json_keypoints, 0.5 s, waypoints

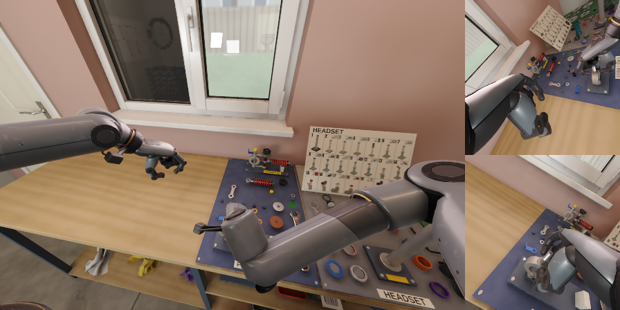R 407 69 86, 2 19 -98, 100 -1 2, 16, tips 17 24 107, 26 68 109, 6 44 73, -13 41 66. L 470 266 232, 0 -1 -100, -73 68 -1, 13, tips 17 -25 108, 26 -67 109, 6 -44 75, -13 -40 67. Base. Camera 137 13 569, 81 12 -58, 15 -99 0
{"right": {"points": [404.8, 45.5, 203.8, 388.9, 69.0, 85.8, 425.0, 68.5, 86.3], "thumb": [17.3, 23.7, 107.3], "index": [25.9, 68.4, 109.2], "middle": [5.6, 44.2, 72.9], "ring": [-13.2, 40.7, 65.6]}, "left": {"points": [469.4, 267.6, 352.2, 457.7, 277.7, 232.1, 481.9, 255.0, 232.4], "thumb": [17.0, -25.4, 108.0], "index": [25.8, -66.7, 109.3], "middle": [5.6, -43.6, 75.0], "ring": [-13.1, -40.3, 66.6]}, "base": [0.0, 0.0, 0.000]}

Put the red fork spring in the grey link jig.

{"right": {"points": [427.0, 43.1, 272.8, 411.0, 60.5, 153.7, 447.2, 60.0, 154.3], "thumb": [17.5, 23.8, 107.3], "index": [25.6, 68.4, 109.2], "middle": [5.6, 44.2, 75.0], "ring": [-13.4, 40.7, 66.2]}, "left": {"points": [469.0, 267.6, 352.3, 457.2, 277.8, 232.2, 481.5, 255.0, 232.5], "thumb": [16.9, -25.5, 108.0], "index": [25.8, -66.7, 109.4], "middle": [5.6, -44.3, 74.8], "ring": [-13.1, -40.2, 66.7]}}
